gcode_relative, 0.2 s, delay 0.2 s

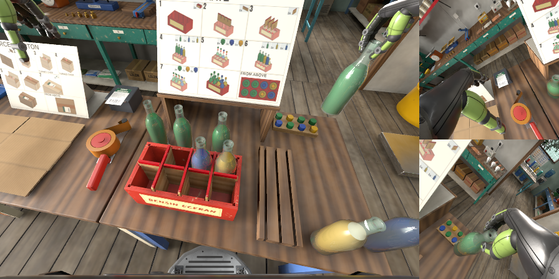R 564 -416 380, 0 -1 -100, 100 -1 0, 19, tips 16 30 124, 24 65 125, 7 63 125, -11 43 56, -22 42 51. L 522 386 416, 0 0 -100, -100 -1 0, 96, tips 15 12 123, 21 -106 124, 4 -106 125, -13 -107 122, -28 -104 102. Base. Head 0 52. Camera 100 -1 599, 62 0 -79, 0 -100 0

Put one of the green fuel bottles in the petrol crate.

T1 G91 G1 X-18.2 Y40.6 Z14.1 A-0.2 B-0.2 C1.6 S3.5
